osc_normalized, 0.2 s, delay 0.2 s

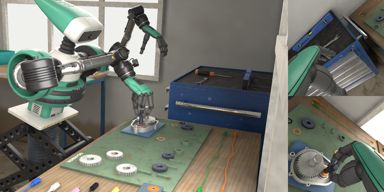R 514 -94 85, -1 0 -100, 100 -10 -1, 20, tips 14 28 125, 24 63 125, 6 61 125, -10 43 56, -22 42 51. L 379 330 266, 0 0 -100, -100 0 0, 96, tips 15 12 123, 21 -106 124, 4 -106 125, -13 -107 122, -28 -104 102. Base. Camera 963 -1169 422, -37 90 -23, 92 39 5

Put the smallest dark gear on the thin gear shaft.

[0.000, 0.001, -0.060, 0.000, 0.000, 0.000, 0.90, -0.004, -0.044, 0.009, 0.006, 0.023, 0.005, 0.001, 0.018, 0.006, 0.000, 0.000, 0.000, 0.000, 0.000, 0.000, 0.000, 0.000, 0.000, 0.000, 0.000, 0.000, -1.00, 0.000, 0.000, 0.000, 0.000, 0.000, 0.000, 0.000, 0.000, 0.000, 0.000, 0.000, 0.000, 0.000, 0.000, 0.000, 0.000, 0.000, 0.000]
